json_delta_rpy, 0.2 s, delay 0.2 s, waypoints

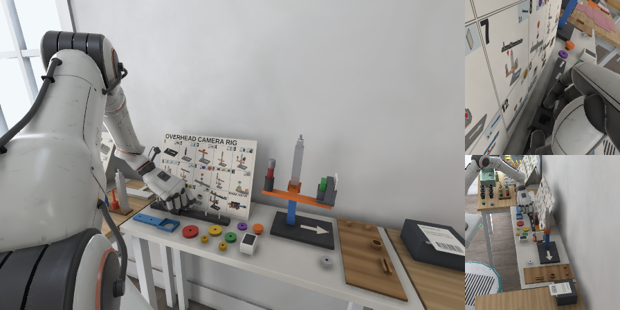R 486 423 15, 17 7 -98, 35 -94 0, 28, tips 24 32 155, 23 101 156, 8 62 105, -14 57 94, -30 56 85. Camera 74 -211 481, 72 62 -31, 65 -76 1

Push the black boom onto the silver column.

{"arm": {"position": {"x": -0.6, "y": 0.1, "z": 0.5}, "rotation": {"roll": -0.3, "pitch": 0.2, "yaw": 0.7}, "grip": 0.11, "thumb": {"thumb_x": 0.5, "thumb_y": 10.5, "thumb_z": -2.3}, "index": {"index_x": 1.6, "index_y": -11.7, "index_z": -2.6}, "middle": {"middle_x": 0.0, "middle_y": 0.0, "middle_z": -1.5}, "ring": {"ring_x": 0.0, "ring_y": 0.0, "ring_z": -1.5}, "little": {"little_x": 0.7, "little_y": 0.0, "little_z": -1.4}}}
